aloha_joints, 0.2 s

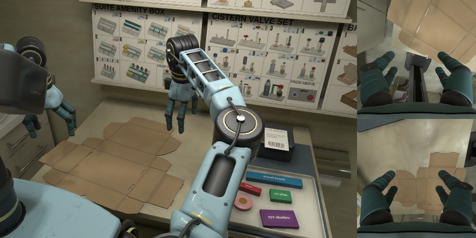R joints 105 19 -88 57 -85 100 49, 595 -133 201, 7 -1 -100, -98 18 -7, 84, tips 19 -50 131, 19 51 132, -19 51 132, -19 -51 132. L joints 130 51 -110 109 -65 91 -18, 439 197 204, 5 -2 -100, 31 -95 3, 84, tips 19 49 131, 19 -51 131, -19 -51 131, -19 51 131. Torso joints 653. Base. Camera -146 -289 690, 82 18 -55, 24 -97 2
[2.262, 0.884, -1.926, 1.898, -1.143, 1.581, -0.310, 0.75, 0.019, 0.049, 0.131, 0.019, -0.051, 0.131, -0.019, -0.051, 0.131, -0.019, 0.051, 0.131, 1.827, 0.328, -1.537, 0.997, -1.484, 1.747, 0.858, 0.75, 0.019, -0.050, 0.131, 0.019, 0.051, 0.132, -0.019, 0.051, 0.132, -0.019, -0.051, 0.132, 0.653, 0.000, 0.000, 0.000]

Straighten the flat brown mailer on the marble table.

[2.210, 0.864, -2.011, 1.804, -1.236, 1.455, -0.181, 0.57, 0.019, 0.038, 0.131, 0.019, -0.040, 0.131, -0.019, -0.040, 0.131, -0.019, 0.040, 0.131, 1.773, 0.360, -1.553, 1.061, -1.503, 1.691, 0.884, 0.57, 0.019, -0.039, 0.131, 0.019, 0.040, 0.132, -0.019, 0.040, 0.132, -0.019, -0.040, 0.132, 0.653, 0.000, 0.000, 0.000]
